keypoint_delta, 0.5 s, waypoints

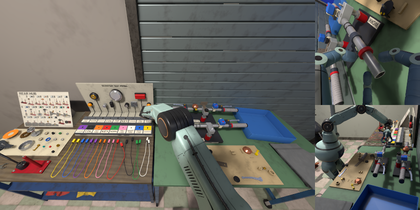R 137 614 503, 85 53 1, -53 85 -2, 44, tips 0 -30 132, 26 15 132, -26 15 133. Base. Camera 740, 0 64 77, 100 0 0

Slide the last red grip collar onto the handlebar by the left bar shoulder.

R500500500548424502453576498t500452515i541524516m459524515 B500500500
